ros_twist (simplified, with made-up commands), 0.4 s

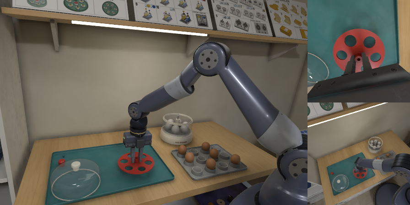R 555 204 60, 1 1 -100, -28 -96 -1, 21. Base. Camera -52 612 540, 75 -59 -29, -60 -79 7

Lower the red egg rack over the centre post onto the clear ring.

twist: {linear: {x: 0.067, y: -0.181, z: 0.146}, angular: {x: 0.00, y: 0.00, z: 0.10}}
gripper: {position: 0.000}
cmd_vel: {linear: {x: 0.000, y: 0.000}, angular: {z: 0.000}}
